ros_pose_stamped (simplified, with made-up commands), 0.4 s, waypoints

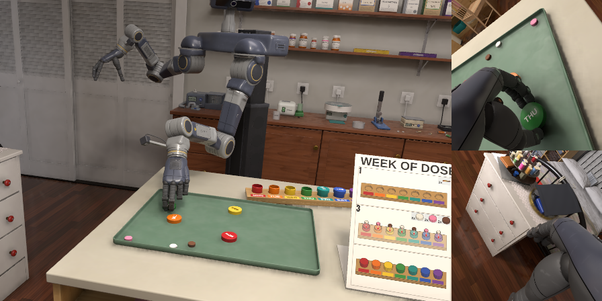R 420 -370 1100, 0 0 -100, 97 -26 0, 96, tips 15 -12 123, 21 106 124, 4 106 125, -13 107 122, -28 104 102. L 516 435 819, 0 0 -100, -52 -86 0, 37, tips 15 -17 125, 24 -70 125, 6 -69 125, -10 -41 66, -22 -39 59. Base. Camera 1013 1368 1290, -57 -77 -27, -81 58 7
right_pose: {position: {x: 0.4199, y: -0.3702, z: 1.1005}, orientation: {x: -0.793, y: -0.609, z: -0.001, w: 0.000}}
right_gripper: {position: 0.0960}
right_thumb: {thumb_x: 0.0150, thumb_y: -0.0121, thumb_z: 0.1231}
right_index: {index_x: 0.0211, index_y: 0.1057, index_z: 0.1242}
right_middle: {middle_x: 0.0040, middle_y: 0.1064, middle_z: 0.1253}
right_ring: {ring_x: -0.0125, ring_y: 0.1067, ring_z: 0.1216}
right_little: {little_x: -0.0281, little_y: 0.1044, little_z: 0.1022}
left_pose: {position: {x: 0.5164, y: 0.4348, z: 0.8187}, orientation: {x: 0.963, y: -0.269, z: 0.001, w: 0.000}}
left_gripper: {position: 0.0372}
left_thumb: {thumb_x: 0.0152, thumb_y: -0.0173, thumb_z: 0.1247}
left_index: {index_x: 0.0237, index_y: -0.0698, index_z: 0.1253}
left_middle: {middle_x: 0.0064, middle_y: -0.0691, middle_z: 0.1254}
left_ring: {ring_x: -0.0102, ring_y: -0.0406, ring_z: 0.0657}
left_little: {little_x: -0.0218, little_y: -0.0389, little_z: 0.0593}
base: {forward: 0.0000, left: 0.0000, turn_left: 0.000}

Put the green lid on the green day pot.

right_pose: {position: {x: 0.4198, y: -0.3701, z: 1.1006}, orientation: {x: -0.793, y: -0.609, z: 0.000, w: 0.000}}
right_thumb: {thumb_x: 0.0149, thumb_y: -0.0120, thumb_z: 0.1231}
right_index: {index_x: 0.0211, index_y: 0.1056, index_z: 0.1243}
right_ring: {ring_x: -0.0126, ring_y: 0.1067, ring_z: 0.1216}
left_pose: {position: {x: 0.5162, y: 0.4341, z: 0.8204}, orientation: {x: 0.963, y: -0.269, z: 0.001, w: 0.000}}
left_gripper: {position: 0.0203}
left_thumb: {thumb_x: 0.0160, thumb_y: -0.0361, thumb_z: 0.1216}
left_index: {index_x: 0.0230, index_y: -0.0605, index_z: 0.1236}
left_middle: {middle_x: 0.0055, middle_y: -0.0626, middle_z: 0.1233}
left_ring: {ring_x: -0.0102, ring_y: -0.0406, ring_z: 0.0610}
left_little: {little_x: -0.0203, little_y: -0.0402, little_z: 0.0549}
